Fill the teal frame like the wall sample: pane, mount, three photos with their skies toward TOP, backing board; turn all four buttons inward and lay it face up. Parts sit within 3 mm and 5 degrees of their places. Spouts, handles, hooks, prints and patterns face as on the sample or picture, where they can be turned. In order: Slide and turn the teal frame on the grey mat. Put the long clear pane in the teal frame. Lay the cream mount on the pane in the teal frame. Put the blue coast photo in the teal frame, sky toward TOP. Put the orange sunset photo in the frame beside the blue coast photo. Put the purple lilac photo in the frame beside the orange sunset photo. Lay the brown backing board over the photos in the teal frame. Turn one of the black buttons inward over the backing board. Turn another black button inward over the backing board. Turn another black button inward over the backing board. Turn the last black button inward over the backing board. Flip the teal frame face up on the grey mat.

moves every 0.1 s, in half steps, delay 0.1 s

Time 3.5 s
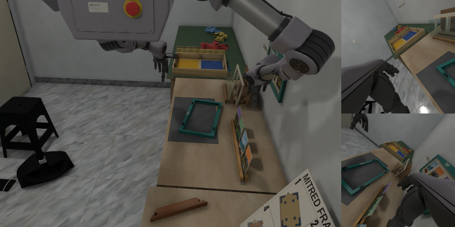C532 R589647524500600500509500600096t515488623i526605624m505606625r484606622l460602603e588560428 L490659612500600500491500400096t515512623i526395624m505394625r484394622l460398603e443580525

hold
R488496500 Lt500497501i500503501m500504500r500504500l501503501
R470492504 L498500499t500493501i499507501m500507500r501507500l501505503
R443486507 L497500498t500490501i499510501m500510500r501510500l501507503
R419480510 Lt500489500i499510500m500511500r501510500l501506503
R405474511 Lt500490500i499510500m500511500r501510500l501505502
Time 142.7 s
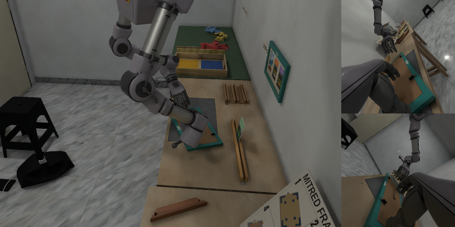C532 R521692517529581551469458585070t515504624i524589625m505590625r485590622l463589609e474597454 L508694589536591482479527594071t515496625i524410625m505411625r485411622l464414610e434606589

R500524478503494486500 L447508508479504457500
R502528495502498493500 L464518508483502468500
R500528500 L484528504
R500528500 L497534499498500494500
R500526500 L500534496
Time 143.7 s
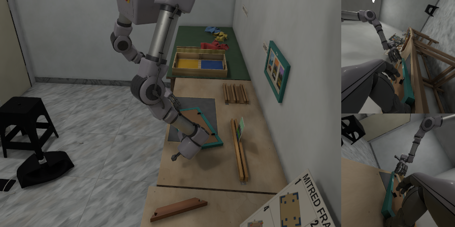C532 R521701517534578553464459584071t515503624i524589625m505590625r485590622l463589609e480602458 L501701587556578472489541591072t515497624i524410625m505411625r485411622l463411609e437607598

R498500507 L503500490
R498500507 L503502490t500496500
R499500509t501504501 L505502490t501495500
R499500509t502505501 Lt501493500
R499500509t502507501 L505500491t502491501
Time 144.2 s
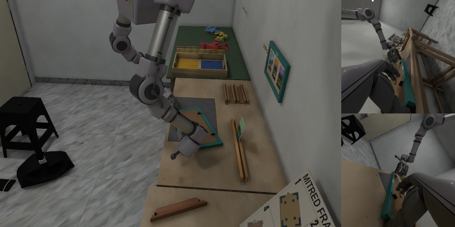C532 R520701519534578552464459584076t514498624i524589625m505590625r485590622l463589609e479602459 L501701586555579473488540591076t514501624i524410625m505411625r485411622l463411609e437607596

R499502509t502509501 L506502489t502490501
Rt503511501 Lt502489501
Rt503513501 L505502491t502487501
Rt504514501 Lt503486501
Rt504515501 Lt503484501
R503496507501498504500t504516501 L506498493496502501500t503483500
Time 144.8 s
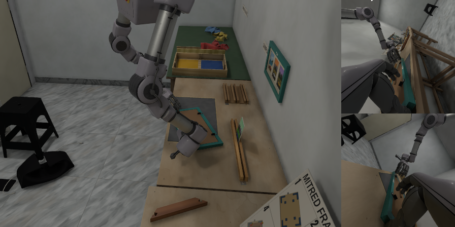C532 R520702519534579552464460584076t513498624i524589625m505590625r485590622l463589609e479601460 L502701585555579473488539591077t514502624i524410625m505411625r485411622l463411609e436606596

R503490507500500506500t504517501 L506492493495502504500t504482500
R501486508501500508500t504518501 L508486493494500507500t503481500
R501484508502500510500t503519501 L505484491494500507500t502481500
R501480508501500513500t503521500 L505480491493500509500t501480500
R502472510498500518500t503522500 L508470493491500516500t501479500
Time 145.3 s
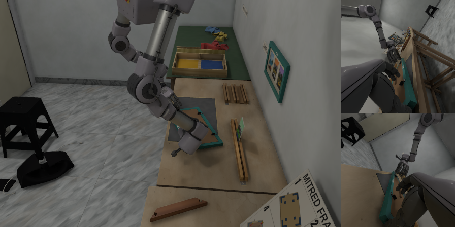C532 R521699519529581550466460585076t516498624i524589625m505590625r485590622l463589609e477600458 L502699586551581472486540591075t516501624i524410625m505411625r485411622l463411609e434606595

R502462510499500520500t502523500 L508462493492500518500t501478500
R499456509500500517500t503524500 L505456491493500516500t501477500
R494444507500500511500t503525500 L498444490494500511500t501476499
R488428507t503526500 L493428488t501475499
R483416505503500503500 L487418488t501475499
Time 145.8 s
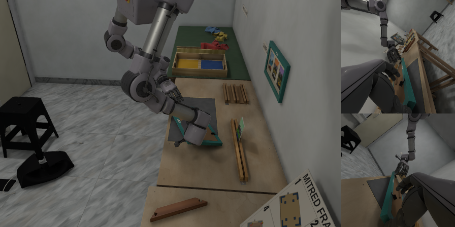C532 R521687519519586547471459586075t514499624i524589625m505590625r485590622l463589609e470595454 L502688586540586469481541589074t515500624i524410625m505411625r485411622l463411609e426603594

R478410504t504527499 L483410485t502474499
R476416505t504528499 L481414484t502474499
R474422504t504529499 L478420483t502474499
R474432504502500506500t503530498 L479434485494500502500t502473499
R480446504500500515500t502531498 L485448484492500512500t502472499
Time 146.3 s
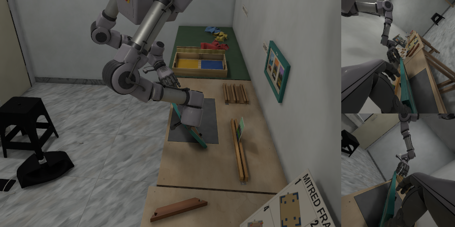C532 R515667517518587547471459587075t516499624i524589625m505590625r485590622l463589609e459583446 L497666584539587469480541589074t515500624i524410625m505411625r485411622l463411609e410592598

R488464507499502524500t502532498 L493464488489500521500t502471499
R497482510497502531500t501532498 L502482489488500529500
R503492512495500536500t501532498 L507492491485500534500t502469498
R504496511493500537500t501533497 L507496491486500536500t503468498
R500496511493500537500 L505496491486500536500t504467498
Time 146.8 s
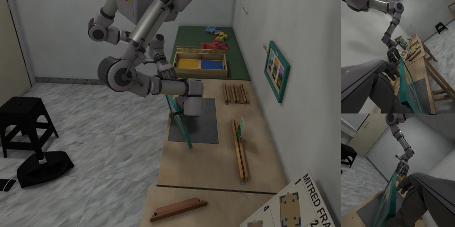C532 R512661516495591541482459589073t514501624i524589625m505590625r485590622l463589609e462585446 L494661584517591463470541586075t513500624i524410625m505411625r485411622l463411609e414595599

R498496511494502539500t504533497 L505498490486500536500t505467498
R503498512494502539500 L506498489486498536500
R504498511494502539500 L509498490486498536500t505466497
R508502514496502529500t505532497 L513502490488498529500
R517510517500502515500 L524510495491500514500
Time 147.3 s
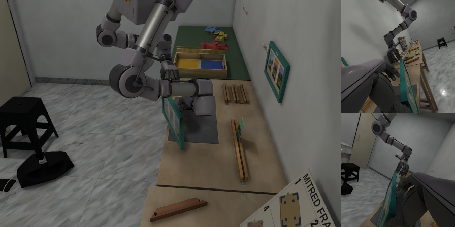C532 R512661516466588532495464593072t513502624i524589625m505590625r485590622l463589609e469592448 L493661584488588455457536583074t513499624i524410625m505411625r485411622l463411609e424601597

R530514523t506531498 L538516498
R547514527 L552516501
R558512529t506531498 L563512503497498499500t506469498
R561510530t506531498 L566512504
R559512531t505530498 L566514504
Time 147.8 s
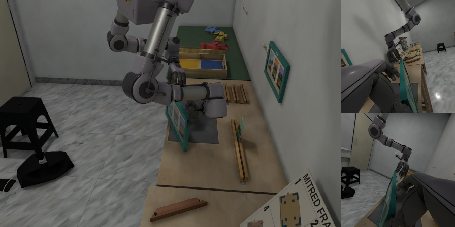C532 R523665519463587531497465594073t515501624i524589625m505590625r485590622l463589609e480599453 L504665587484587454456535582073t515498624i524410625m505411625r485411622l463411609e438607597

R558514529t504530498 L566516504t504470498
R564518531 L571520505t503470498
R571524532 L578526506t503471498
R573532534506502498500t503529499 L580534507496498495500
R575542533507502495500 L583542508497498493500t502471498
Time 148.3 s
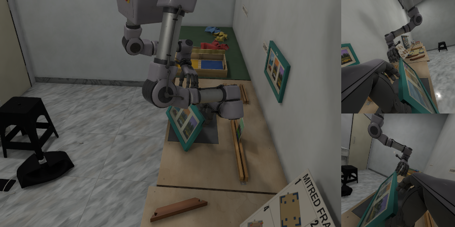C532 R540671523462587531496465594073t516501624i524589625m505590625r485590622l463589609e496607461 L521671591483587454456535582073t516498624i524410625m505411625r485411622l463411609e459611599

R568552531508502488500 L573552506500498485500
R557562529509502479500 L563564503504498477500t501472499
R543570526511502472500 L548572501504498471500
R530574523512502470500t502529498 L537576496505498468500
R516570519511502472500 L524570491505498470500
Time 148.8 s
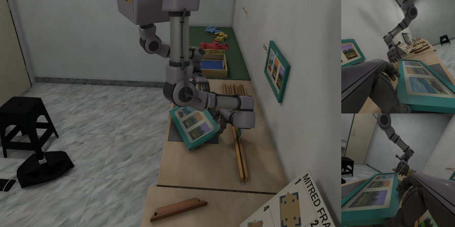C532 R556688528477590536490461592073t515501624i524589625m505590625r485590622l463589609e510610471 L537687596498590457462539584072t514498624i524410625m505411625r485411622l463411609e478609603

R507556517509502479500 L515558488504498477500t503473499
R501540514508502486500 L508542488500500485500t503473499
R500526515 L506528487499500492500
R498512516 L505514485
L505506485
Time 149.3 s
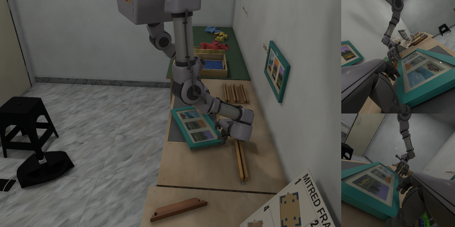C532 R559700528489591539485460590071t515503624i524589625m505590625r485590622l463589609e515610474 L540700597511591461467540585072t514497624i524410625m505411625r485411622l463411609e487606607

R496500517504500500500 Lt504474499
hold
Rt503527499
R496498512t503523500i500504500m500503500r500503500l499503499 L501500487t502478500i500497500m500496500r500496500l499497499
R498498507t503519501i501507500m500507500r499506500l499506498 L499500492t502482501i501493500m500493500r499493500l499494498
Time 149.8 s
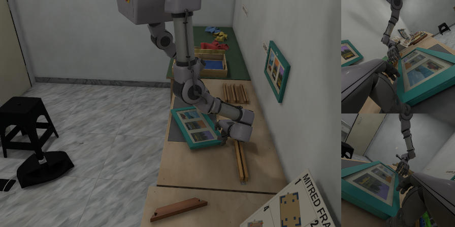C532 R559700528490592539485460590072t515503624i524590625m505590625r485591622l463590609e515610474 L540700597511592462467540586071t516496625i524410625m505410625r485410622l463410609e488606607

R500498500t502514503i501510500m500509500r499509500l498508497 L497498499t501487502i501491500m500491500r499491500l498493497
R503498490t502511502 L495496509t501491502
R503496481t501508502i500503500 L494496517t501494502
R508496476t501503501 L492496524t501498501
R502496473t499489499i500496500m500496500r500496500l500498501 L486496525t500510498i500505500m500504500r500503500l501504502
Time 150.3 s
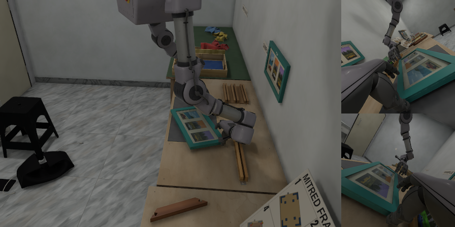C532 R560699524489591540485458590073t516511627i525599625m505599625r485599622l461597606e516610471 L539699601512591460467542585073t516489627i525401625m505401625r485401622l462404606e489604611

R490496474499500496500t499484497i499493500m500495500r501493500l501495502 L476496516503500497500t499515497i499506500m500505500r501506500l501505502
R463500476496500491500t499485497i500495500m500495500r500495500l502492503 L457500500507500495500t499514498i499506500m500505500r500504500l501505502
R436504478495500487500i500495500m500495500r500495500l501498501 L433504483510498492500t499508499i499505500m500505500r500504500
R415504482495502483500t500499500i500499500m500499500r500496500l500499501 L417506474515498488500t500499500i500501500m500501500r500505500
R405504481495502481500t500512501i500494500m500498500l500498501 L408504467516498485500t500489501i500504501m500501500
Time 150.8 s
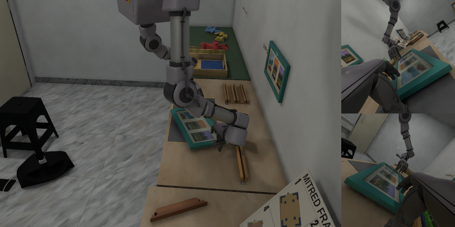C532 R549699518498593538482463591082t515494624i525591625m505592625r485591622l462592608e501608464 L526700600517593467469537588081t515504625i525409625m505408625r485408622l463410609e466610604

R407504483493500481500t500501500i500499500r500499500l500501500 L411504466516498485500t500499500i500502500m500502500r500501500
R420504488493500481500t500501499i500499500m500497500l500499500 L426504469515498488500t500499499m500503500r500501500
R442506501492500486500t500500499l500498501 L450506472512500493500t500500499
R467508515493502492500 L479508469510500498500
R488506524494502496500t500505500l500501500 L502506471508498499500t500498500
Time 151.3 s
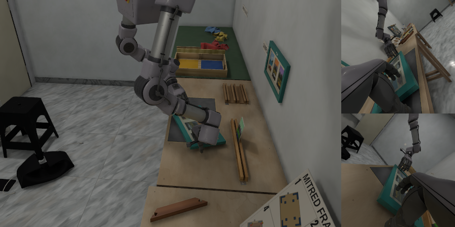C532 R531701517511594531478472593074t515501624i524590626m505590625r485590622l463589609e481604463 L510701592525594479471528591073t515499624i524411625m505410625r485411622l463410609e444609593

R495504521493502498500t500512501i500493500m500497500 L508504477507498502500t500492501i500504501m500503500
R494502517494500500500t501525499i499487499m500493499 L504502483505500502500t500499500i500499500m500500501
R496502517496500500500t500501500i500501500m500501500 L505502485505500502500t500498500i500501500m500501500
R497500519496500500500t500495499 L505500485t500501500i500498500m500499500
R495500521t500495499 L504500488503498501500t500498500i500499500
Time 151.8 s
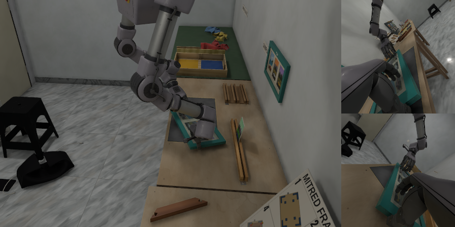C532 R530702521512596526478477595069t515503624i524587626m505588625r485590622l463589609e478604469 L511702587524596484470523593074t515500624i524412626m505412625r485411622l463410609e444609587

R497502514497502499500m500501500 L505502490503498501500t500495500m500499500
R498502511497502499500 L504502488503500501500t500493500
R499498513497500503500t501505500 L505498490502500506500t500490501
R503492512493500509500t501507501 L509492490502500510500t500489501
R507482512489500515500t502509501 L514480492502500516500t501487501
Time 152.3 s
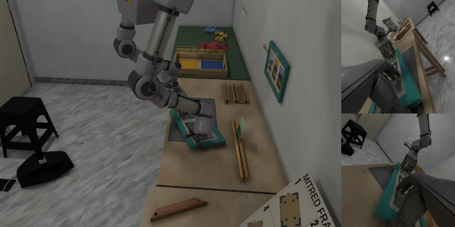C532 R529702523511597521479482596077t515497624i524589626m505589625r485590622l463589609e476604473 L512702586520597488469518593078t514504624i524411626m505411625r485411622l463410609e444609583

R512470515486498520500t501511501 L517470493501502525500t501485501
R515466511488498524500t501514501 L519466495498504529500t501483500
R517466511489498526500t501515501 L521466498496504527500t501481500
R514474509493498520500t501517500 L516474498497502520500t500480500
R507486508495498510500t501519500 L510486494t499480500
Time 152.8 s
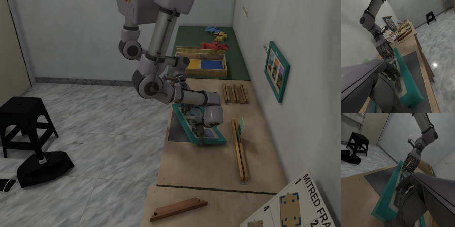C532 R532694524491599510480488597078t516496624i524590625m505589625r485590622l463589609e480606477 L515694587498599486468512594077t516502624i525409625m505411625r485411622l463410609e452610581

Rt500520500 Lt499479499i500502500
Rt500520500 Lt499478499
Rt500521499 Lt499477499i500503500
R504490509498500505500t500522499i500498500 L507492491500502506500t499476499
R511478513493498516500t500523499 L517480493498504516500t499475499i500504501
R515476516494496517500t499524499i500497500 L519476495497504519500i500505501
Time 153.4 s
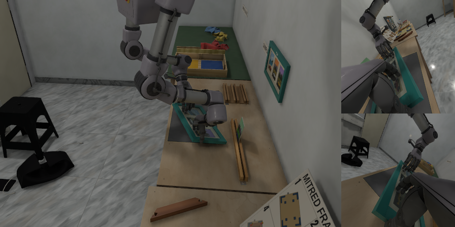C532 R533693523487599509480489597076t516499624i525591625m505589625r485590622l463589609e483607478 L515693587494599486467512594077t516501624i525408625m505411625r485411622l463410609e455611582

R510486515t499524499i500496501 L514486492t499473498
Rt498526498 Li499506500
Rt498527498i500495501 Lt499471498
Rt498528498 Lt498471497i499506500
R496502512500500494500t498528498i499494500 L501504487503502497500t499470497i499507501
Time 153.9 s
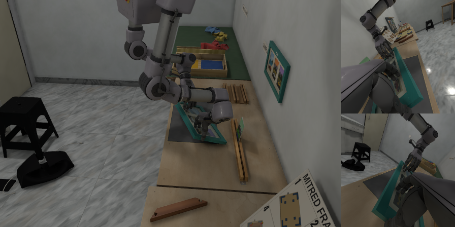C532 R534691524481598507480489597076t517499624i525592625m505589625r485590622l463589609e485608478 L516691588487598484467511594076t516501624i525409625m505411625r485411622l463410609e457611583

R488514509503500486500t497529497 L492514486506502487500t499469497
R483524507506498478500t497530497i499493500 L486524482506502476500t499469497i499508501
R481530505511498472500t497531497 L484530481506502472500t499469497i499509501
R481530507512498471500i499492500 L485532484506502472500i499509500
R484528508511498474500t498531497 L487530484504502473500t500468497
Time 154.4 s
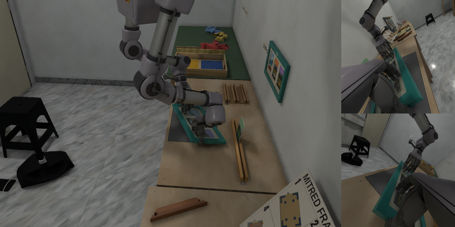C532 R531697522496599513478487597074t515501624i524589625m505589625r485590622l463589609e478605475 L513697587504599487469513594075t514500624i524410626m505411625r485411622l463410609e449610582

R489524511513498478500 L492526484501502474500i499508500
R494518511515498483500i500497501 L496520484496502480500t501468497
R498510511511500489500t500531497 L499512486497502486500t502467497
R501502514507500495500i500503500 L503502486497502493500t503467497i500501500
Ri500505499 L506498487i500499500
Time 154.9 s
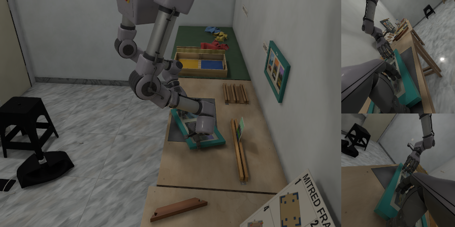C532 R529702521511597521475483595070t513502624i524584626m505589625r485590622l463589609e477604472 L511702587520597488473518595071t512499624i524417626m505411625r485411622l463410609e445609584

Rt501531498 Lt504467497i500498500
R502498516 Li500497500
R501498514509500501500t501529498i500503500m500502500r500502500l499503499 L506498487492500497500t504470498i501494500m500498500r500498500l500498499
R503494507517498504500t501524500i501506500m500506500r500505500l499505498 L503494492485502495500t503474500i501490500m500494500r499494500l499496498
R504492500522496506500t501520502i501509500m500509500r499508500l498508497 L499492498478504494500t503479502i501489500m500491500r499491500l498493497
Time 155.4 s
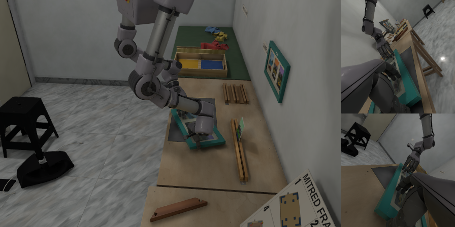C532 R528702521511597523474480595074t513501624i524591625m505590625r485591622l463590609e478604470 L511702587522597486474520594073t513499624i524412626m505410625r485410622l463411609e445609586

R505492496521496505500t501516503m500508500r499507500 L499492503478504494500t503482503i501491500m500492500r499492500l499493497
R507494491519498503500t501513502 L498492511483502496500t503485503l499493497
R510494481t501510502 L497494519t503488502
R511494474t501506501 L493494526t503491501
R510492470t501500500 L490492530t502497500
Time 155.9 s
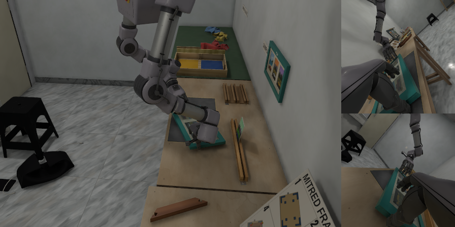C532 R530700518508593535474468591073t515510627i525598625m505599625r485599622l461597606e483604462 L510700590525593474476532592075t516490627i525401626m505401626r485401622l462405607e445609595

R502484471501500502500t500488498 L487482527498500501500t500508499
R493468477502500506500t500485498 L483468517495498504500t498516498
R480448478504502509500t500487498 L472448511492498507500t498515498
R471428475505504513500 L462430506488498509500t499510498
R466420473507504517500 L457420506487496510500
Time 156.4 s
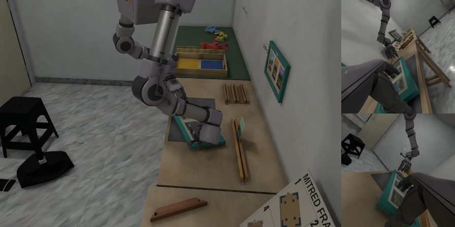C532 R528691511504593537476465591087t515497625i525598625m505600625r485599622l461597606e479598451 L505691595521593470474535590087t515503625i525401626m505401626r485400622l462404606e435606600

R466416473507504517500 L455416507485496510500t500502499
R470426477506502515500t500499500 L464426506487498510500
R476446483504502511500 L474446504490498508500
R487466490505502507500 L484468502493498505500
L494488500
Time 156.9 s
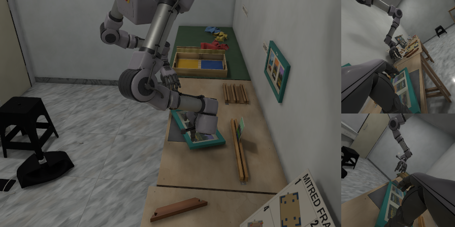C532 R520673505493591541483459590090t515494625i525598625m505600625r485599622l461597606e475587436 L495673596515591461469541585090t515505624i525401626m505401626r485400622l462404606e421597609

L500496500
hold
hold
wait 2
L501500502
hold
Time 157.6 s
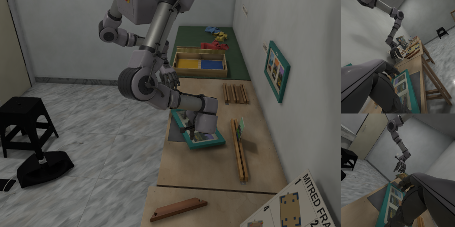C532 R520672505493591542484457589090t515494625i525598625m505600625r485599622l461597606e476587436 L495672596515591460469542585090t515505624i525401626m505401626r485400622l462404606e421597609

hold
hold
hold
hold
hold
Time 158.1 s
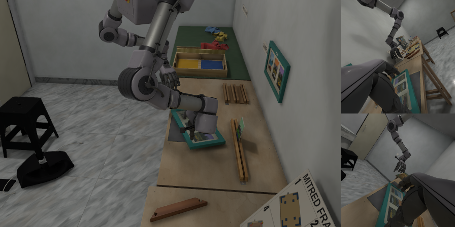C532 R520672505493591542484457589090t515494625i525598625m505600625r485599622l461597606e476587436 L495672597515591460469542585090t515505624i525401626m505401626r485400622l462404606e421597609

hold
hold
hold
hold
hold
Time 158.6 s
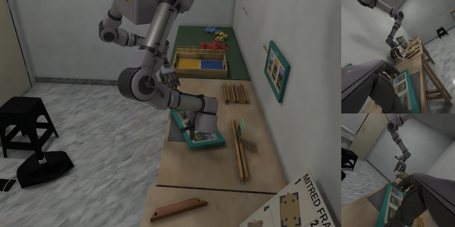C532 R520672505493591542484457589090t515494625i525598625m505600625r485599622l461597606e476587436 L495672597515591460469542585090t515505624i525401626m505401626r485400622l462404606e421597609

done
